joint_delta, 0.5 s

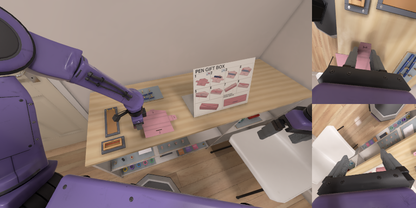R joints 97 98 107 129 -21 -140 87, 336 -388 1033, 0 0 -100, 0 100 0, 94. L joints 146 8 22 124 -28 -37 -8, 401 144 862, 1 0 -100, 90 43 1, 38. Torso joints 703. Base. Head 8 52. Camera 125 10 1412, 61 9 -79, 14 -99 0

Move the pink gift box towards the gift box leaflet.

R500501499501499502499500 L414350540473480624570496 B500500500
